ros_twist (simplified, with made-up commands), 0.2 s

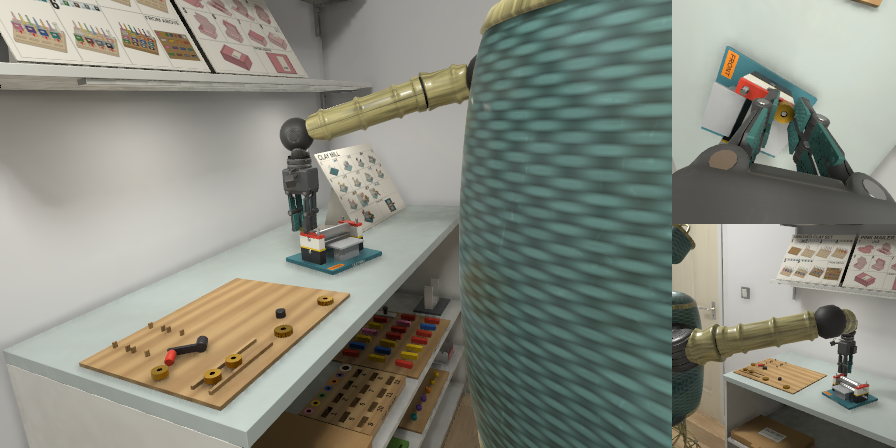R 857 -175 116, 1 0 -100, 95 31 1, 23. Base. Camera -102 480 395, 76 -60 -24, -63 -77 -7

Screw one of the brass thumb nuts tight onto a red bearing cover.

twist: {linear: {x: 0.002, y: -0.001, z: 0.000}, angular: {x: 0.03, y: -0.01, z: -1.97}}
gripper: {position: 0.013}
cmd_vel: {linear: {x: 0.000, y: 0.000}, angular: {z: 0.00}}
